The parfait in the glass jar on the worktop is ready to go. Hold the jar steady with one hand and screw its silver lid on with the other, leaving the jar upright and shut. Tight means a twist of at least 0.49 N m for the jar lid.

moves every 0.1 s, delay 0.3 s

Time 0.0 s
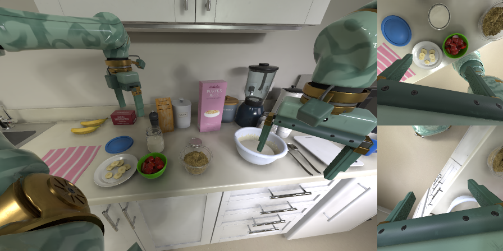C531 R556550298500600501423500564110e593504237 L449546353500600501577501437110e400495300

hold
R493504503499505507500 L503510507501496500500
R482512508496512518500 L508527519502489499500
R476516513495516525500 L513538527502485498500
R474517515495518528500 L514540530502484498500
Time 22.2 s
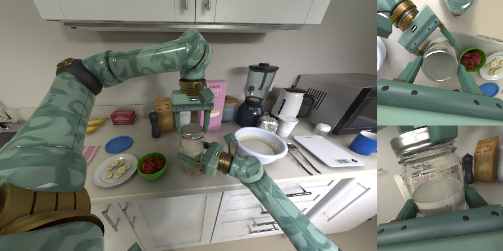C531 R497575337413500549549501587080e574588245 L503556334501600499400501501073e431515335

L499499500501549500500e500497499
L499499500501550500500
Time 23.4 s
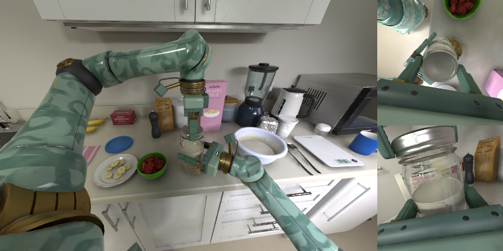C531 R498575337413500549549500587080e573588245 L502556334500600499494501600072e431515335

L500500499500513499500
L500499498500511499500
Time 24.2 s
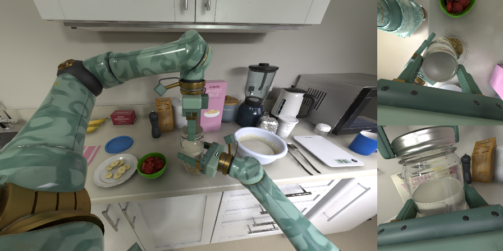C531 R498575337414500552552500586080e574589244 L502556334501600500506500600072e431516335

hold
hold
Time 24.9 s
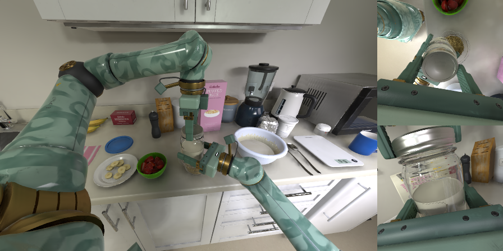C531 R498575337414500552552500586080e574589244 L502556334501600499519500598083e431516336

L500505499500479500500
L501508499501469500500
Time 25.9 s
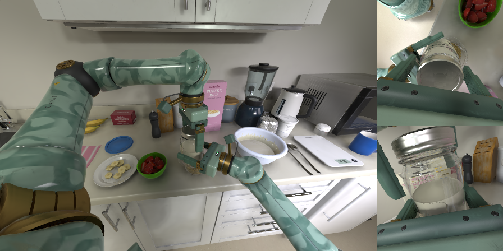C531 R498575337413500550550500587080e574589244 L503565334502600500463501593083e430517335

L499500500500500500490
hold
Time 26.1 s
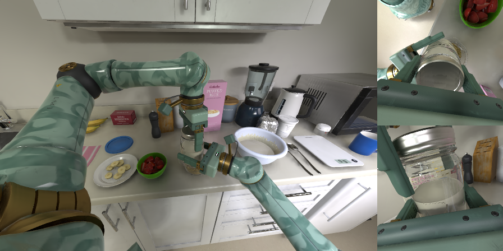C531 R498575337413500550550500587080e573589244 L503566334502600500463501593079e430517335

L500500499
hold
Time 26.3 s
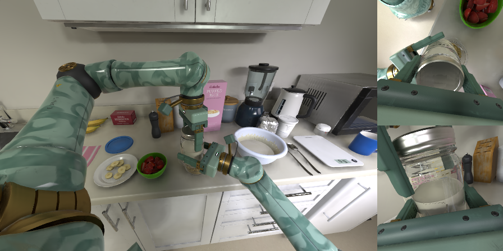C531 R498575337413500550550500587080e573589245 L503566334502600500463501593079e430517335

hold
hold
R500498499500501500530
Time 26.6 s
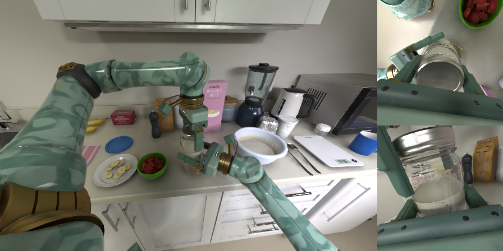C531 R498575337413500550550500587080e573589245 L503566334502600500463501593079e430517335

hold
hold
R500501499500500500500
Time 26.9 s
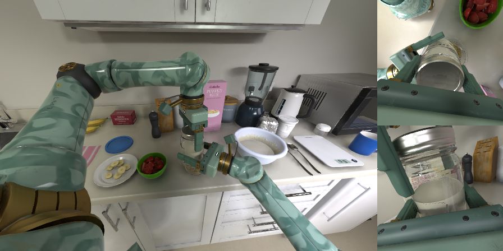C531 R498575337413500550550500587080e573589245 L503566334502600500463501593079e430517335

R507501495
R521500488
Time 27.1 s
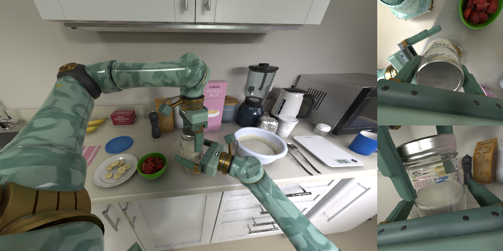C531 R498574337414500550550500586110e574588245 L503567334502600500463501593079e430518336

R531500482 L498497501
R533500480 L494497504
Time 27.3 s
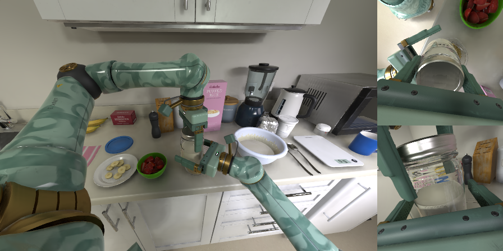C531 R498574337414500550550500586110e574589244 L503567334502600500463501593079e430518335

R532500480 L488497509
R532500481 L483497515
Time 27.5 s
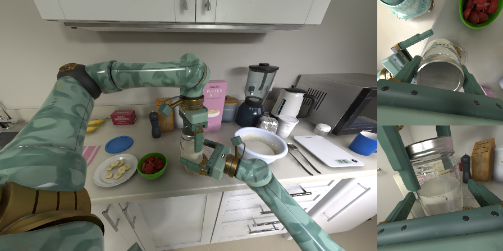C531 R504574334414500551551500586110e577589242 L503567334502600500463501593079e430518335

R525500485 L477497521500499500500
R512500492 L470497526500498500500
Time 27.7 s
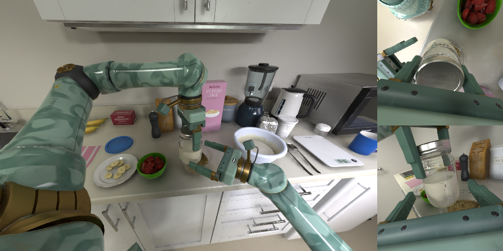C531 R511575330414500551551500586110e582590237 L501566336502600500463501593079e428518335

L465497530501498501500
R499499500 L462497533501498501500
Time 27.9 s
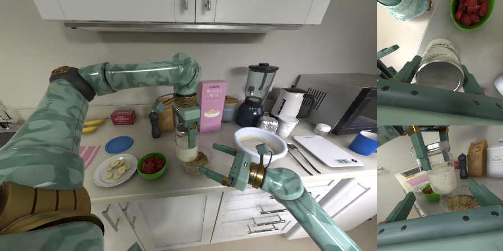C531 R518575326414500551551500586110e587591232 L497566340502600500463501593079e425519335

L463497532e480515493
L464497532500498500500
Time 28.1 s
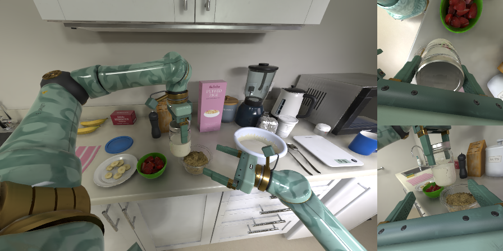C531 R519575324414500551551500586110e589591230 L490566346502600500461501592079e420521333

L463498533
L464498532501498501500
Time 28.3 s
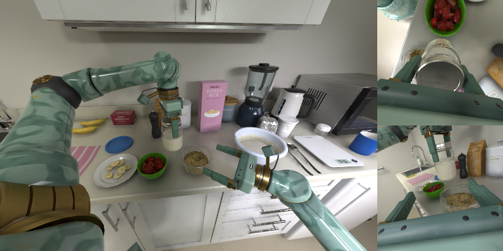C531 R519575325414500550550500586110e589591230 L482566353501600500460500592079e415524331

L466504530501498501500
L470516526501498500500
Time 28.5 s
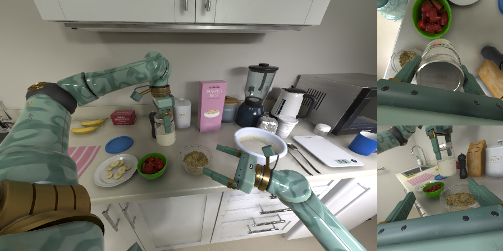C531 R519575325414500550550500586110e589591230 L474566361501600499459501591079e411528330

L479529518500498500500
L490539508
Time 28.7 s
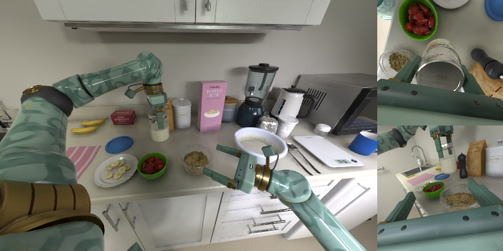C531 R519575325414500550550500586110e589591230 L466566368500600500457500590079e408529328

L498539501
L501532499
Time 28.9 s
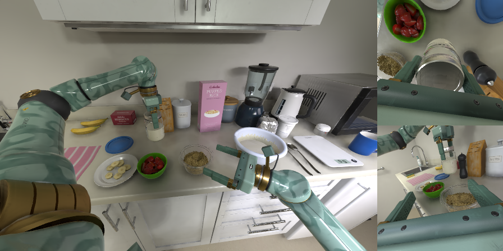C531 R519575325414500550550500586110e589591230 L460572373501600500456500590079e406532327

L501523499
L501517498
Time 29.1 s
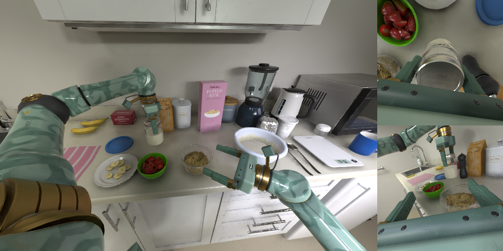C531 R519575325414500550550500586110e589591230 L458581374500600500455500590079e405534327

L501509498
L500502499
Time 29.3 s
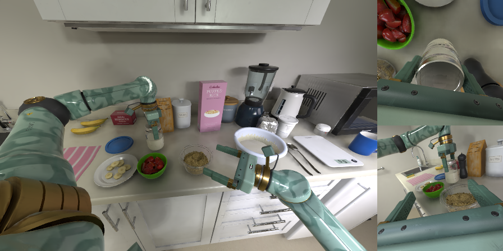C531 R519575325414500550550500586110e589591230 L458588375500600500456500590079e404536326

R500500499 L500501499500500500500
hold
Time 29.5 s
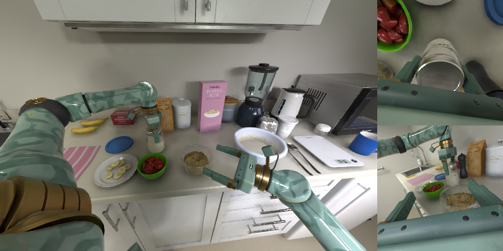C531 R519575325414500550550500586110e589591230 L458591374500600500456500590079e404537326

hold
hold
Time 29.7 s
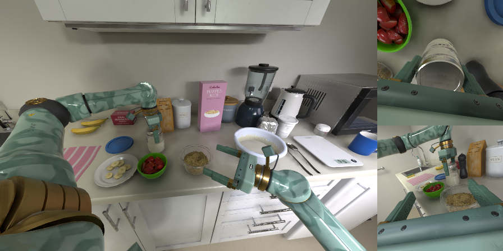C531 R519575325414500550550500586110e589591231 L458591375500600501456500590079e404537327

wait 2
R500500501
hold
R500499500
hold
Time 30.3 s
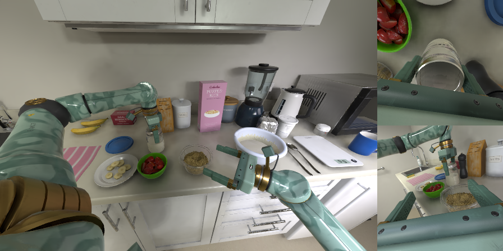C531 R519575325414500550550500586110e589591230 L458591375500600501456499590079e404537327

L500501499499500500526
hold
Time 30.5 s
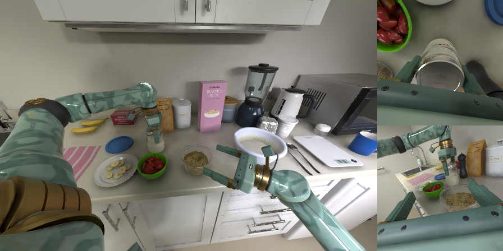C531 R519575325414500550550500586110e589591231 L458591375500600501456499590079e404537327

L500500500
hold
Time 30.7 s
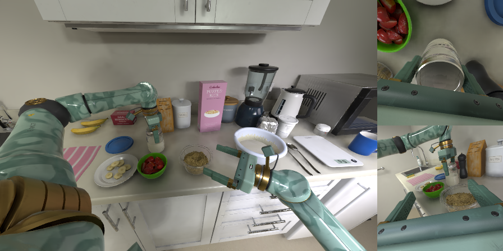C531 R519575325414500550550500586110e589591231 L458591375500600501456499590080e404537327

L500496499
L500481499
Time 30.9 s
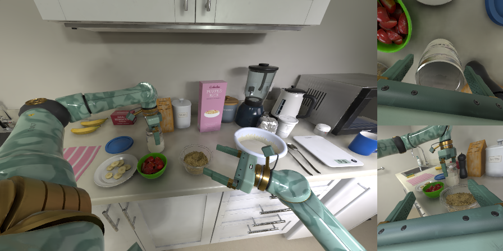C531 R519575325414500550550500586110e589591230 L458592374500600500456500590105e404537326

L501464499
L500454497
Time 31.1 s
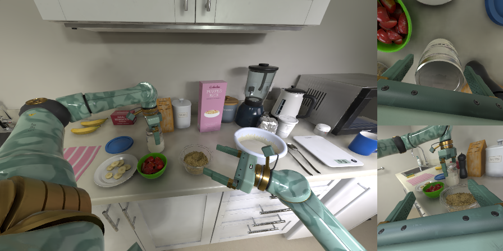C531 R519575325414500550550500586110e589591230 L458592375500600500456500590105e404537327

L499453493
L499458479
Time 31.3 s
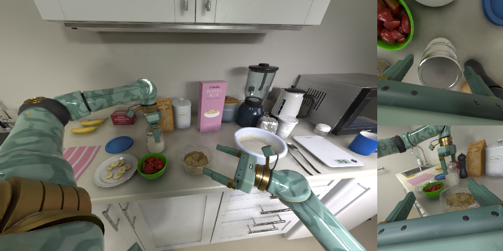C531 R519575325414500550550500586110e589591230 L458586374500600500456500590105e404537326

L498465465500500501500
L497471458
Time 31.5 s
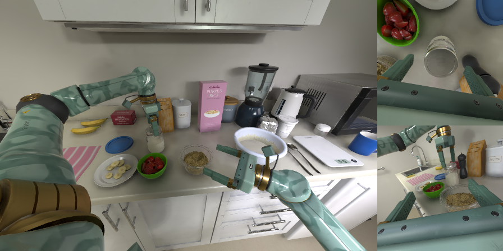C531 R519575325414500550550500586110e589591230 L458576374500600500455500590105e404534327

L497476458
L498486474
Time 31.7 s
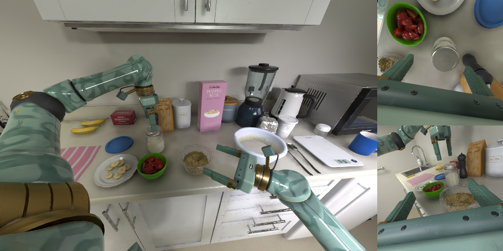C531 R519575325414500550550500586110e589591230 L458567368501600500455500590105e403532326

L499496491
hold
